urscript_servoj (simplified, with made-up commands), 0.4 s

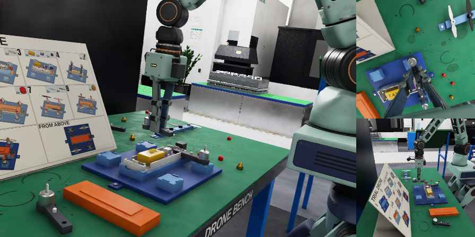R joints -30 25 -12 115 8 41 20, 437 146 88, 0 0 -100, -12 -99 0, 15. Torso joints 343. Base. Camera -10 855 287, 47 -86 -21, -85 -50 13
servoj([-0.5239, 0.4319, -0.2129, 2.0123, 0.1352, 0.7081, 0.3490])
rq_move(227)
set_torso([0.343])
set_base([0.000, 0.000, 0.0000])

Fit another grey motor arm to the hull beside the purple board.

servoj([-0.5465, 0.4404, -0.1763, 2.0530, 0.1270, 0.6531, 0.3117])
rq_move(238)
set_base([0.000, 0.000, 0.0001])
